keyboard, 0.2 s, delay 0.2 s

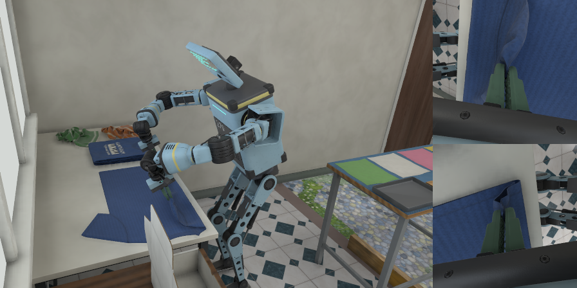R -303 903 1813, 34 93 15, 85 -37 38, 4. L -165 859 1329, 35 92 16, -84 38 -38, 4. Base. Camera 1769, 2 40 91, 100 -6 0

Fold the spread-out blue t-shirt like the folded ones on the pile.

R> a4 f7 s2 i1 l3 L> a10 f24 s5 i1 l4
